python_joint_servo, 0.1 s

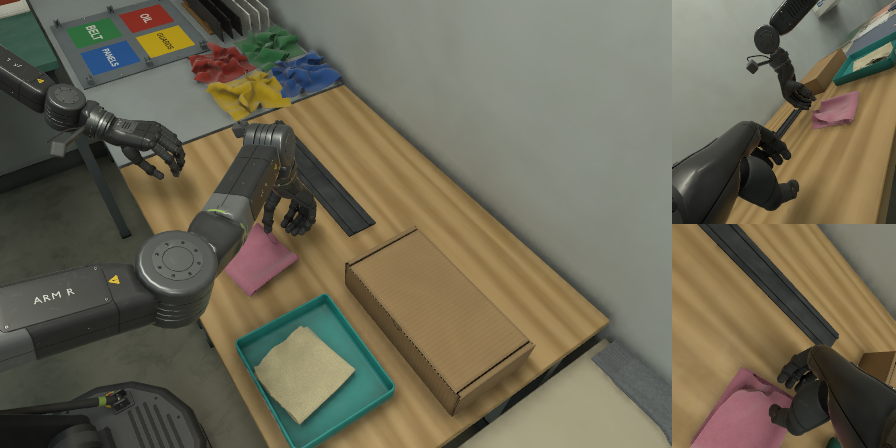R joints 74 5 -79 49 66 -78 37, 566 -24 62, -45 -5 -89, 88 11 -45, 30, tips 15 24 124, 21 69 125, 4 69 125, -12 70 121, -27 71 109. L joints 86 71 -120 120 -13 -12 90, 430 204 96, 32 -26 -91, -70 58 -41, 28, tips 15 -25 124, 21 -68 126, 4 -69 125, -13 -69 122, -28 -71 109. Torso joints 367. Base. Camera 298 -649 841, 36 55 -76, 84 -54 0
right.servo_j([1.292, 0.093, -1.385, 0.859, 1.152, -1.358, 0.643])
right.gripper.move(0.030)
right.move_thumb(0.015, 0.024, 0.124)
right.move_index(0.021, 0.069, 0.125)
right.move_middle(0.004, 0.069, 0.125)
right.move_ring(-0.012, 0.070, 0.121)
right.move_little(-0.027, 0.071, 0.109)
left.servo_j([1.502, 1.246, -2.087, 2.090, -0.220, -0.213, 1.563])
left.gripper.move(0.028)
left.move_thumb(0.015, -0.025, 0.124)
left.move_index(0.021, -0.068, 0.126)
left.move_middle(0.004, -0.069, 0.125)
left.move_ring(-0.013, -0.069, 0.122)
left.move_little(-0.028, -0.071, 0.109)
torso.move(0.367)
base.move(0.000, 0.000, 0.000)

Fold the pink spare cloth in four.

right.servo_j([1.298, 0.170, -1.396, 1.042, 1.080, -1.327, 0.757])
right.gripper.move(0.033)
right.move_thumb(0.015, 0.023, 0.124)
right.move_index(0.021, 0.071, 0.125)
right.move_middle(0.004, 0.070, 0.125)
right.move_ring(-0.012, 0.071, 0.121)
right.move_little(-0.027, 0.073, 0.109)
left.move_thumb(0.015, -0.024, 0.124)
left.move_little(-0.028, -0.072, 0.109)
